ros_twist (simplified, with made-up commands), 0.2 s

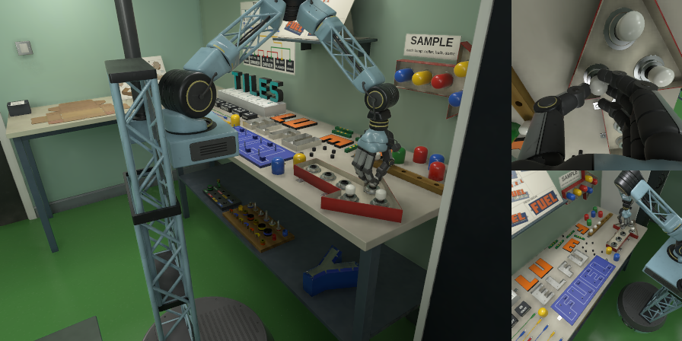R 634 -197 79, 0 0 -100, -100 7 0, 23, tips 0 -21 175, 30 9 175, 0 25 179, -30 14 176. Camera -163 -1074 630, 34 84 -42, 92 -39 -4

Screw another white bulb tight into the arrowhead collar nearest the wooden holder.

twist: {linear: {x: 0.000, y: 0.003, z: 0.002}, angular: {x: -0.01, y: 0.00, z: -0.66}}
gripper: {position: 0.009}
thumb: {thumb_x: 0.000, thumb_y: -0.005, thumb_z: 0.005}
index: {index_x: 0.000, index_y: 0.006, index_z: -0.001}
middle: {middle_x: 0.000, middle_y: 0.006, middle_z: 0.001}
ring: {ring_x: 0.000, ring_y: 0.005, ring_z: -0.001}
